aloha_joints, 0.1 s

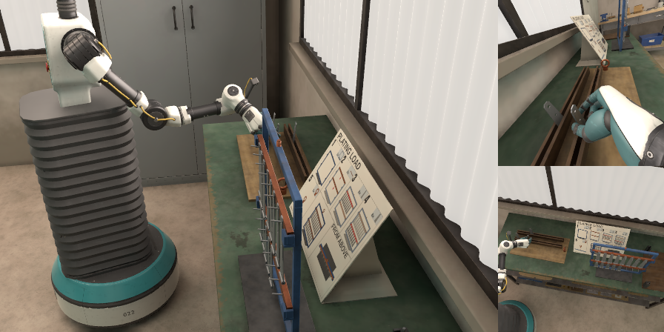R joints 36 1 60 -54 -68 134, 650 -375 857, 71 -24 -66, -30 -95 2, 10, tips 15 29 124, 16 64 126, 6 44 69, -10 41 61, -21 41 55. Torso joints 315. Base. Camera -74 -1921 1681, 32 81 -49, 92 -38 -3
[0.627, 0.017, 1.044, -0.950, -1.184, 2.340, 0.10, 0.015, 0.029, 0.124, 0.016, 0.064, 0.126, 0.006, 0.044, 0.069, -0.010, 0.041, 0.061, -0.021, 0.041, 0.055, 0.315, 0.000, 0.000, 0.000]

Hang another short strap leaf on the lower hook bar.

[0.627, 0.017, 1.043, -0.950, -1.184, 2.340, 0.08, 0.015, 0.030, 0.124, 0.016, 0.063, 0.126, 0.006, 0.044, 0.069, -0.010, 0.041, 0.061, -0.021, 0.041, 0.055, 0.315, 0.000, 0.000, 0.000]
